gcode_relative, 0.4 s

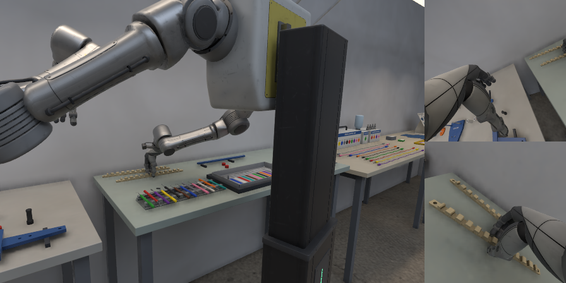R 675 -95 868, 0 0 -100, 96 -27 0, 28, tips 15 29 135, 25 73 135, 6 73 135, -11 73 131. L 501 338 1174, 0 0 -100, -100 0 0, 104, tips 9 10 133, 25 -112 135, 6 -113 135, -11 -113 131. Base. Camera -341 658 1261, 63 -75 -18, -77 -64 2

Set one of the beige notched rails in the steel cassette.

T1 G91 G1 X0.0 Y0.0 Z0.0 A0.0 B0.0 C0.0 S12.6
T1 M100 (thumb) 1.4 7.3 0.0
T1 M100 (index) 0.5 -7.0 0.1
T1 M100 (middle) 0.0 -7.8 0.0
T1 M100 (ring) 0.0 -7.2 0.0
